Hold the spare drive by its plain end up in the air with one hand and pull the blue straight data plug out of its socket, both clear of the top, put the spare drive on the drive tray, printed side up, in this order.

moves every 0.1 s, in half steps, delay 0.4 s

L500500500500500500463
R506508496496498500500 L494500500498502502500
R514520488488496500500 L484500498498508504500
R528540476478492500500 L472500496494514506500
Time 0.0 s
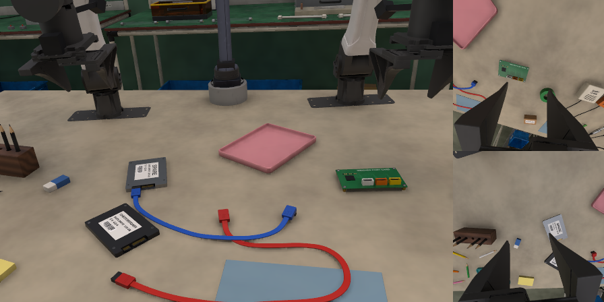C527 R437556424501600502600499498075 L567561402499600501600501498075

R546558468468488500500 L458500494492522510500
R562566456456484498500 L444500492490528514500
R572572446446484496500 L434498492488532516500
R576576444442486494500 L432494492486532516500
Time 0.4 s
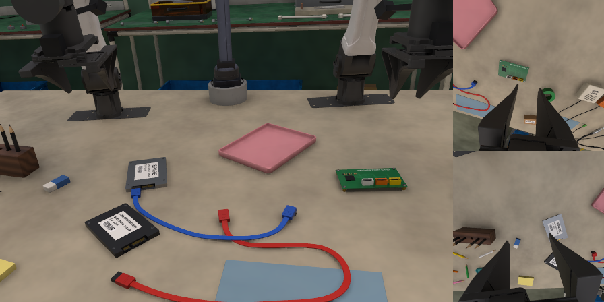C527 R438559424501600501600499499075 L567561401499600501600502497038

R580578444440486490500 L432490494484532518500
R574578452444488490500 L432486494484532518500
R566576460450490488500 L434484496482532518500
R552566466460494490500 L438484496484532518500
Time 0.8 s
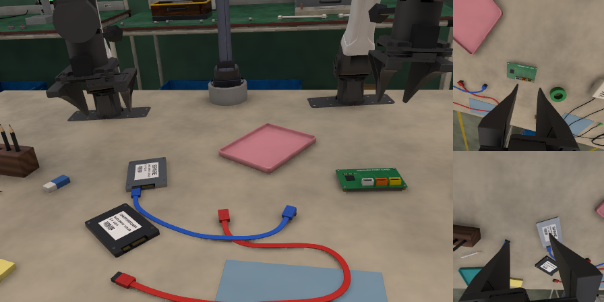C527 R447570422501599486600500509075 L559562400494600499599506484038

R538554470470498492500 L442486498484530516500
R528538470478500496500 L450486500488526514500
R518524474486502498500 L460488502488520512500
R512518480 L470488502490516510500
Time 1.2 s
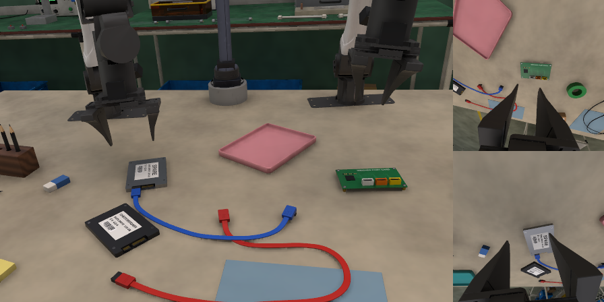C527 R455584421505595470599500517075 L551561400487599495595511471038

hold
R502516498 L488488502
hold
hold
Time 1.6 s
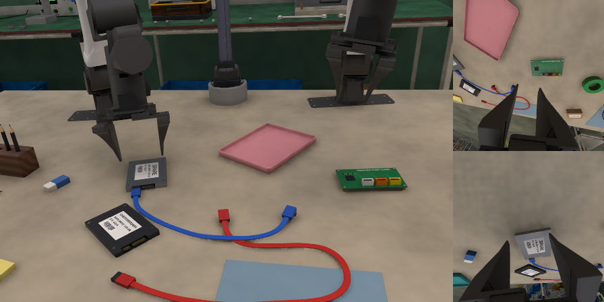C527 R458588418508592463598499518075 L545561400482598493591514461038

R506506498500500500500
R516500490496498500500
R522496486496498498500
R526496484494496498500
hold
R518494484
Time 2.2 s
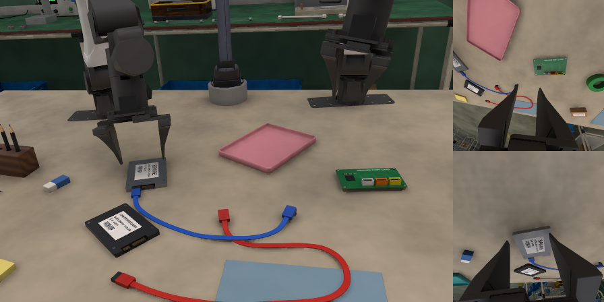C527 R458588417507592462598499517075 L544561400481598492590514459038

R514496486
hold
hold
R510502488498500500500
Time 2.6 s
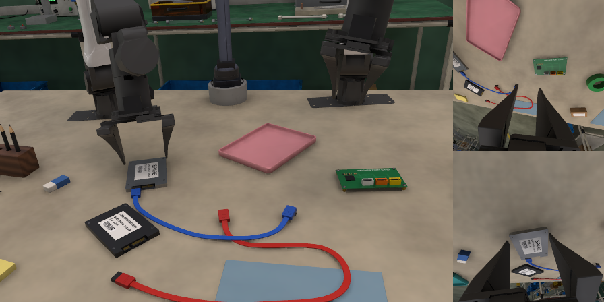C527 R460588417508592462598499519075 L544561400481598492590514459038

R510508490500500502500
R508512492502500502500
R508514492502500502500
R506510492
hold
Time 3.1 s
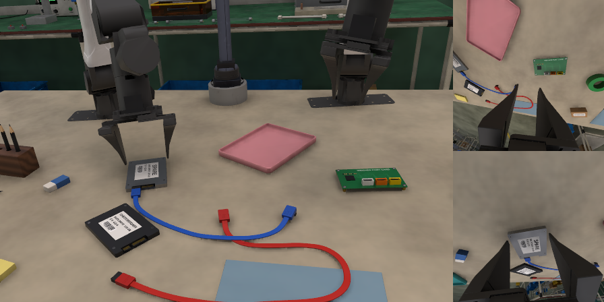C527 R461588417509592462598499520075 L544561400481598492590514459038

hold
R508500490498502500460
R508500490498502500460
R508500490498502500460
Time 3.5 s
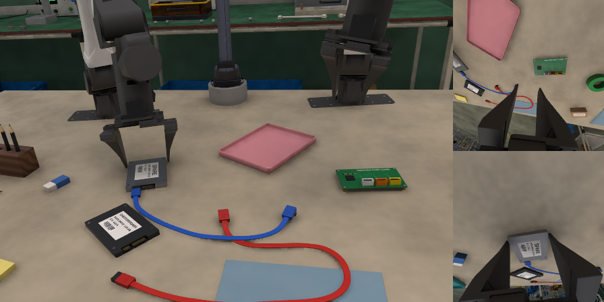C527 R461590417508593464598500520075 L544561400481598492590514459038

R508500490498500500490
R508500490498500500490
R508500490498500500490 L482490500494510506500
L466492494492518510500
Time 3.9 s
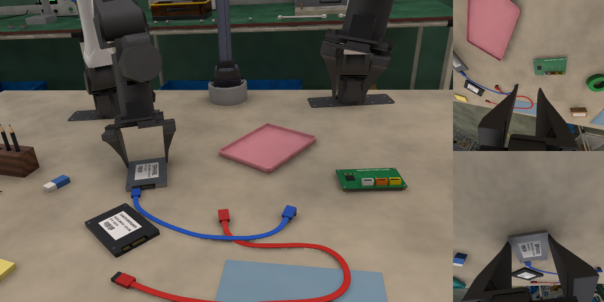C527 R461590417508593464598500519069 L544561400481598492590514459038

R508484486 L442492488488530516500
R510460482500498500500 L416490478486542520500
R508422480500492502500 L398492472482550524500
R502384480502482502500 L388492464480554528500
R488372488506470504500 L386502464480556528500
R472380502510458506500 L388506470482558528500
R456402514514448508500 L386508474482558528500
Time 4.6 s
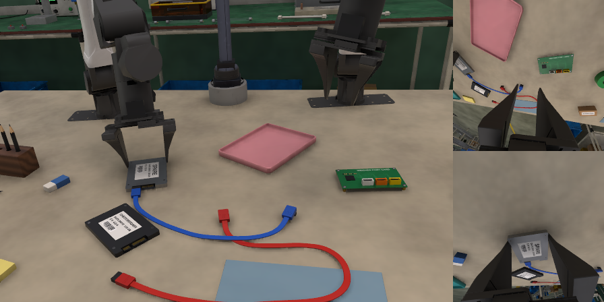C527 R461588416507593464598500520069 L538560399476597492584517449038

R444426520514442508500 L382506478480558528500
R446446522514438506500 L380504480480558530500
R452456518512434504500 L378502484478560530500
R460464512508432500500 L378500488478558530500
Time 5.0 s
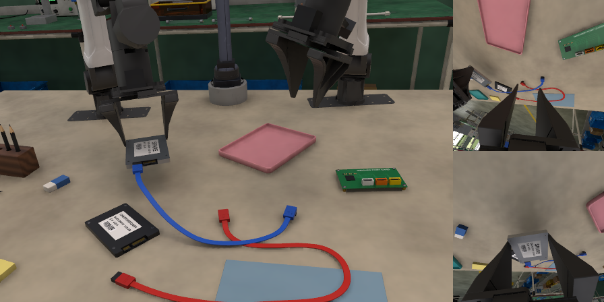C527 R461572411511592464595500530069 L524559396464593492567520429038

R466470506504432498500 L378500492478558532500
R470480502502432496500 L378498498478558532500
R474488498502432496500 L374496504478558532500
R476492492500432494500 L372498510478558532500
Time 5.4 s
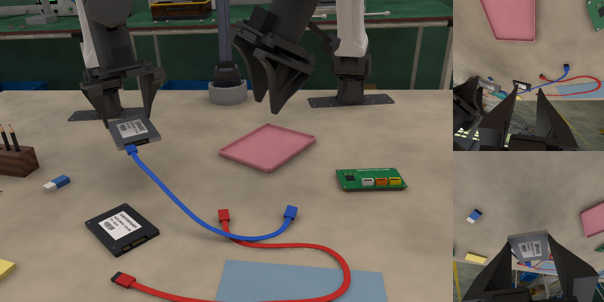C527 R453566413515595474586501552069 L509560394452587495545520413038

R476498488498432492500 L370504516476558532500
R476508486498432490500 L376508522478554532500
R476516486500432490500 L386512524480550530500
R480520488500434490500 L402514520482542528500
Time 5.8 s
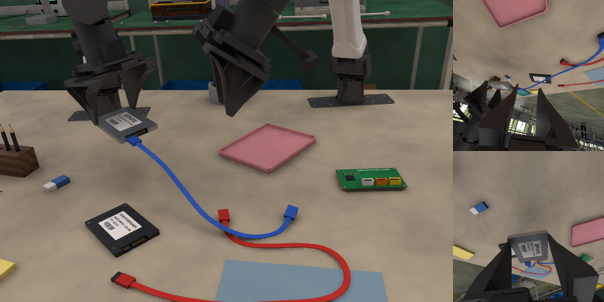C527 R448565413521596481568499573069 L493560395441581501519516403038

R484518490500438490500 L416518514486534524500
R488514490498446490500 L434520508488526518500
R492510492498456490500 L450526504492520514500
R498506492498468492500 L464526502
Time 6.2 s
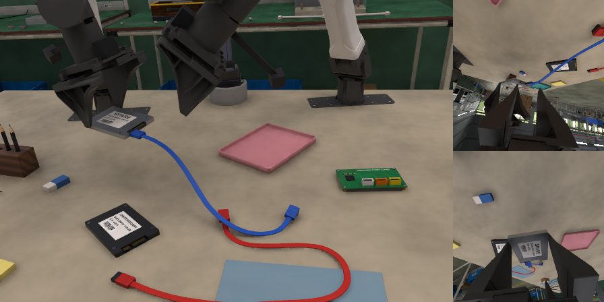C527 R444565412528595487546498589069 L478560399433574510494508400038

L474524502
hold
hold
hold
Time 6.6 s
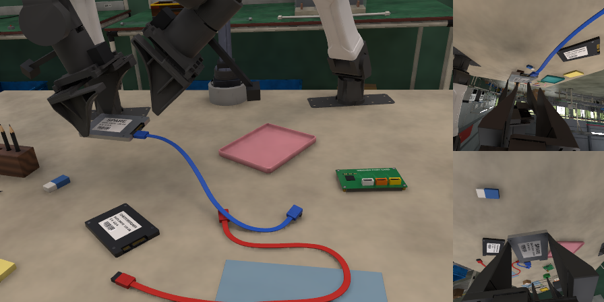C527 R441568411532594494525497597069 L470561401429569513483501401038

R502498494500496496500
hold
hold
hold
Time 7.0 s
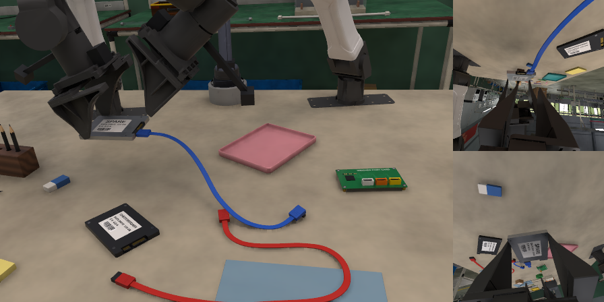C527 R441569411533594496519498598069 L468561400428568513482499402038

hold
hold
hold
hold
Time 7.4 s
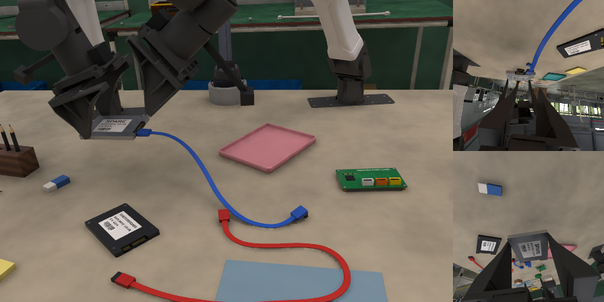C527 R441569411533594496518498598069 L468561400428568513482499402038

hold
hold
R516494500498498494500 L510514514502504500500
R530490506494498494500 L528506520500502500500
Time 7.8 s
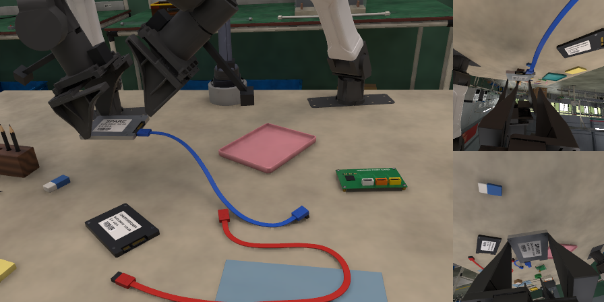C527 R441569411534594496518498598069 L468561400428568513482499402038

R546486514492496492500 L542500526500502502500
R556482520490496490500 L548480524496500504500
R556480524490496490500 L534456512
R548478518490498490500 L522450500
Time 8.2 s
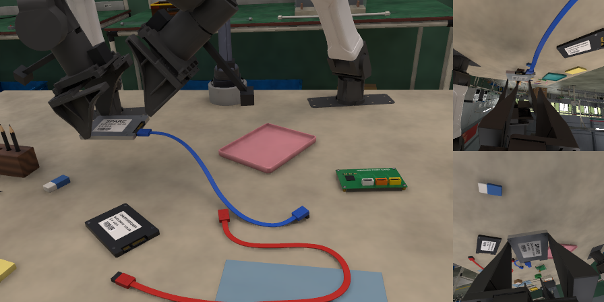C527 R441568411534594496518498598069 L468562401428568513481499402038

R532482510 L512460496
hold
R514492504
hold
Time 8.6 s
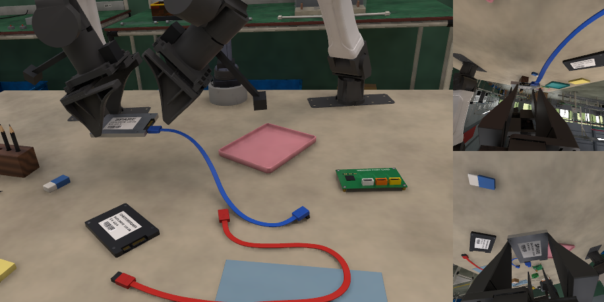C527 R447567414535593495514500599069 L475564405430570515482503402038

hold
hold
hold
hold
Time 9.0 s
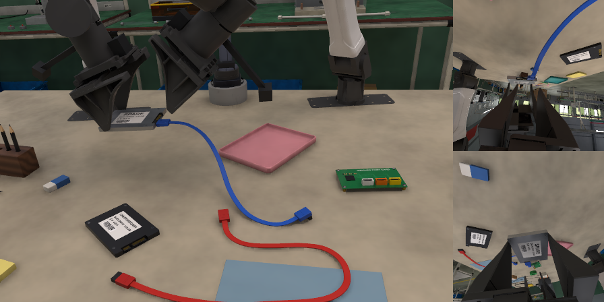C527 R449567414536593493515501599069 L476562405429569513482500402038

hold
L500500510506504498500
L500516518514504490500
L500532528524506482500
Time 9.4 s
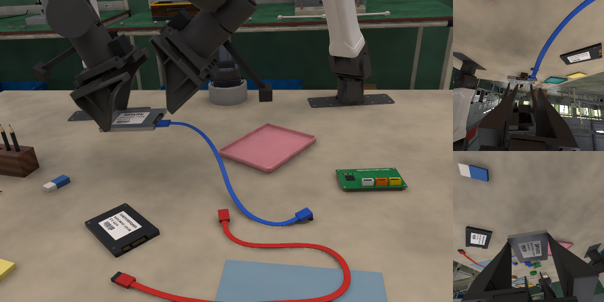C527 R449567414536593494515501599069 L476562405429569513482500402038

L494548532530508478500
L482560522530508478500
L470562514
L464546504516508490500
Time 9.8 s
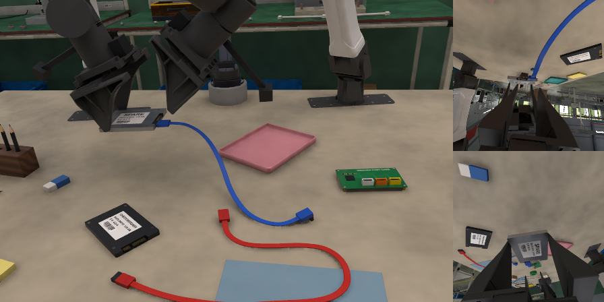C527 R449567414536593493515501599069 L476562406430570514482502402038

L466530498508506498500
L476514500
hold
hold
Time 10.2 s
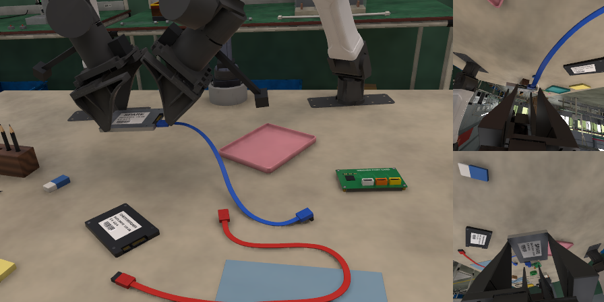C527 R449567414536593493515501599069 L473569406437574523480513403038

hold
L498492514
L506478522
L508472524
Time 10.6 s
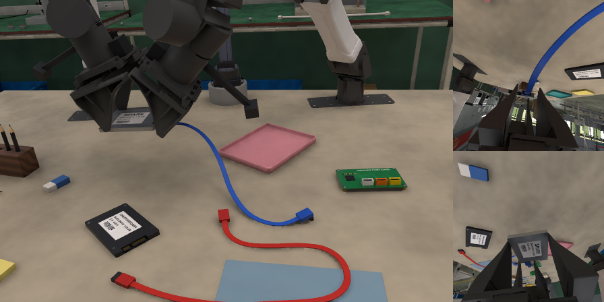C527 R449567414536593493515501599069 L471571405437574524480514403038

L506470522
hold
L500468516
hold
L498468514498504506500
